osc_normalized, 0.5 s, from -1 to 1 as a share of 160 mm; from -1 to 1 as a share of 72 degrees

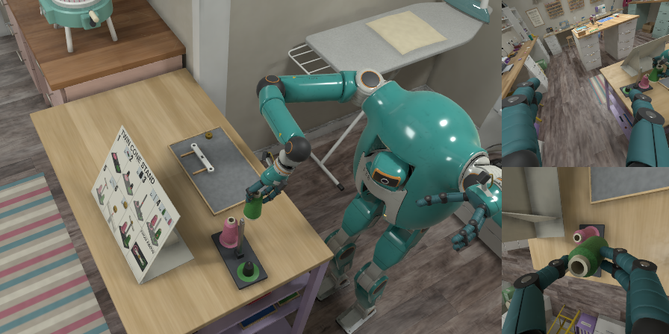R 527 -148 1029, 37 -20 -91, -92 6 -39, 40, tips 0 -28 145, 12 29 147, -12 29 147. L 355 297 1314, 90 -24 -38, -35 -89 -28, 126, tips 0 75 145, 12 -74 147, -12 -74 147. Base. Camera 1137 537 2207, -43 -51 -75, -81 58 7

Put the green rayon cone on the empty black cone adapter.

[0.240, 0.517, -0.166, -0.003, -0.001, -0.055, 0.60, 0.000, 0.000, 0.000, 0.000, 0.000, 0.000, 0.000, 0.000, 0.000, 0.000, 0.000, 0.000, 0.000, 0.000, 0.000, -1.00, 0.000, 0.000, 0.000, 0.000, 0.000, 0.000, 0.000, 0.000, 0.000, 0.000, 0.000, 0.000]
